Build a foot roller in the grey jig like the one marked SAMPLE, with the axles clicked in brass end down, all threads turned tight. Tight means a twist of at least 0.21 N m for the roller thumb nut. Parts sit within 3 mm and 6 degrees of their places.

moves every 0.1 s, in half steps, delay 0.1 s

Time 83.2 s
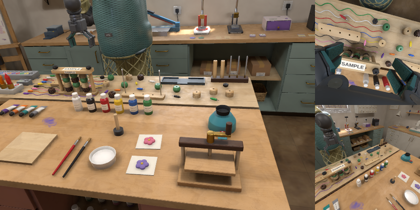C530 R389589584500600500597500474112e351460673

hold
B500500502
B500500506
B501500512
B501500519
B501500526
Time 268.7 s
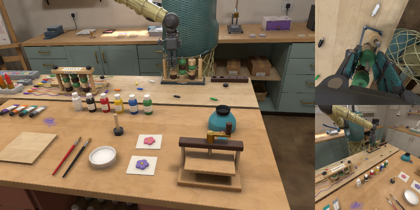C530 R516622582500600500518500598039e419514632

R498506500500500500519
hold
hold
hold
R502500500
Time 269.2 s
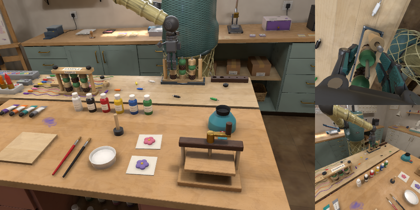C530 R515625582500600500518500598059e419515631

hold
hold
hold
R502486500
R500466500
R500438500e494474522
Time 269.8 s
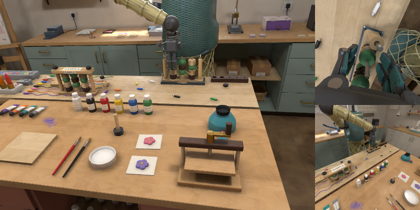C530 R516624582500600500518500598059e419515631

R498418502e489468529
R484414500e482468538
R464426501e470476545
R434454502e451492552
R407484501e436508556
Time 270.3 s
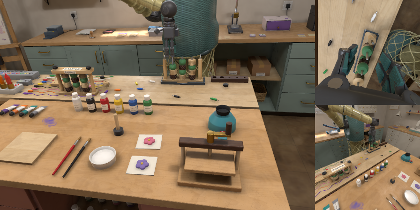C530 R513606582500600500518500598059e415507640

R395508502e432522556
R395520502e435528554
R398530500e439530550
R400534500e443532549
R400538500e447534549
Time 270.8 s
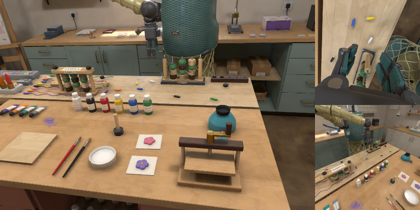C530 R485606582501600500518500598059e397512655

R401540501e451536548
R401542503e453536548
R403542501e457536546
R403542501e459536546
R403542501e464536543
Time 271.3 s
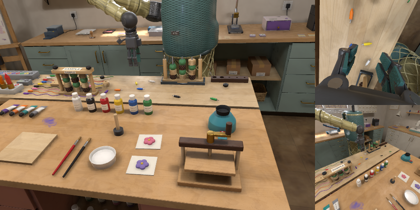C530 R458617582501600500518500598059e383523669

R401542501e466534543
R403544501e470534541
R403542501e472534540
R403542501e474534538
R407542501e479532532
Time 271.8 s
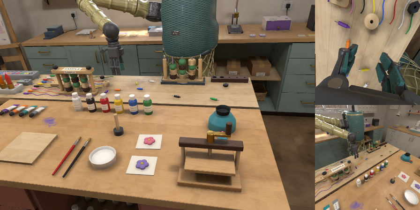C530 R434628582501600500518500598059e374533680

R419540502e483528527
R442532500e488522517
R468524499
R488512499
hold
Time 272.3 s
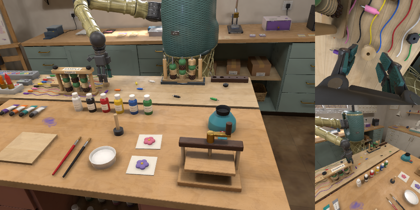C530 R413639582501600500518500598059e369540686

hold
hold
hold
R502498500
R504498500
hold
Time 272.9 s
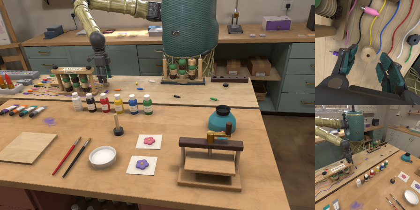C530 R412639582500600500518500598059e369540687

hold
hold
R500514502
R498528502
R498536502
R500534500
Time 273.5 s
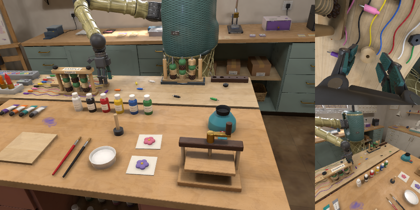C530 R412642582500600500518500598059e369540686

R502520500
R502506500
hold
R500498500500500500460
R500498500500500500460e498506502
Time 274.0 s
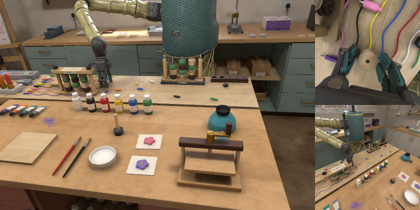C530 R412647583500600500518500598059e369542685

R500500500500500500460
R502500500500500500490
R502500500500500500490
R502500500500500500490
R500500500
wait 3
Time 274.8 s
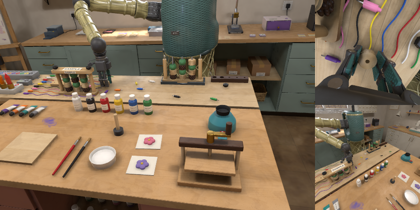C530 R412646583500600500518500598039e369543685

hold
R502486500
R506468499
R520442500e506476505
R538426500e508468503
R562428500e515464489
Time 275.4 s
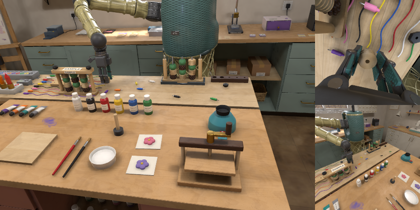C530 R415638583500600500518500598039e369540686

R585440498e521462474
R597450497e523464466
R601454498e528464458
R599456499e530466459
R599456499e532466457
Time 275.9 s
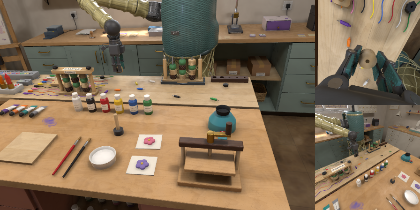C530 R438623582500600500518500598039e375529679

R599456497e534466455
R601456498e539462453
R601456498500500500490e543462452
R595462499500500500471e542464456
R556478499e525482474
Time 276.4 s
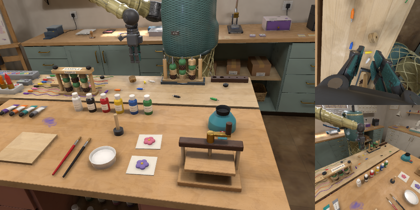C530 R465611582499600500518500598022e385519667

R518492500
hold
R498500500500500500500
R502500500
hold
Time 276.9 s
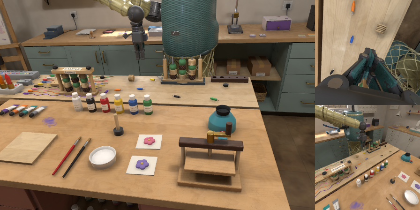C530 R470609582499600500518500598000e389516664

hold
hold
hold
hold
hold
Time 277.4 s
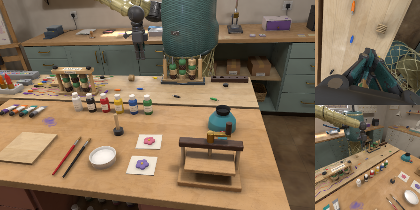C530 R470609582499600500518500598000e389516663

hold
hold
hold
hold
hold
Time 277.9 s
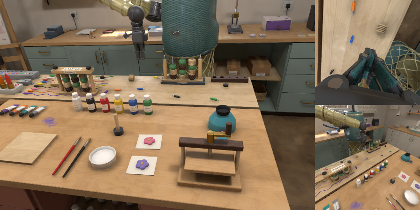C530 R470609582499600500518500598000e389516663

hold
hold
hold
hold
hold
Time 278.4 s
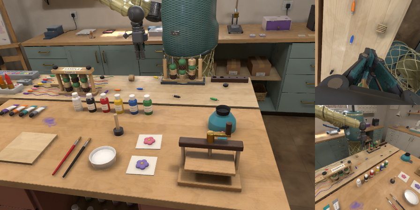C530 R470609582499600500518500598000e389516663

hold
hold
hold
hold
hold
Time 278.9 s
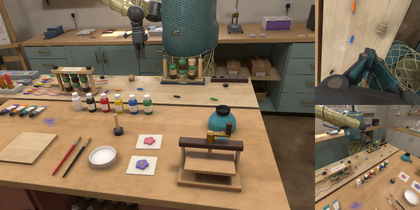C530 R470609582499600500518500598000e389516663

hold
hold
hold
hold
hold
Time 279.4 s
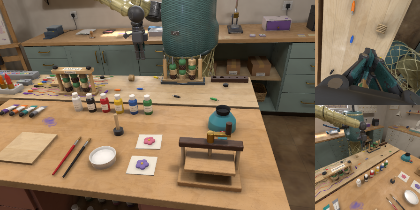C530 R470609582499600500518500598000e389516663

hold
hold
R498506504502500504540
R493514507501500510540
R489528513502500518540
R484542519505500527540
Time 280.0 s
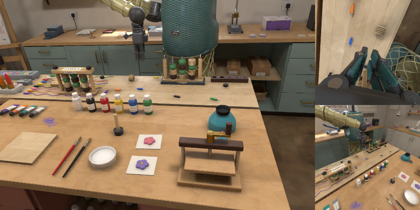C530 R469611583494600500518501598023e390515663

R482548522507500531528e536484459
R480550524507500533500e540488456
R475552526507500535500e547488450
R477552526507500535500e549490446
R480548522507500533500e549494446
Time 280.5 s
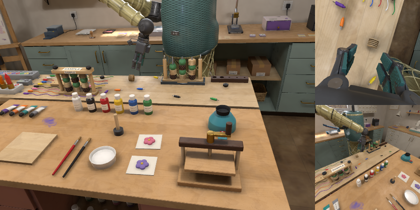C530 R463625590466594506518500598062e400512652

R480544518505500529500e547500450
R483536514504500520500e532506463
R485530511503500512500e514510477
R483532508e499516488
R479534506e490520495
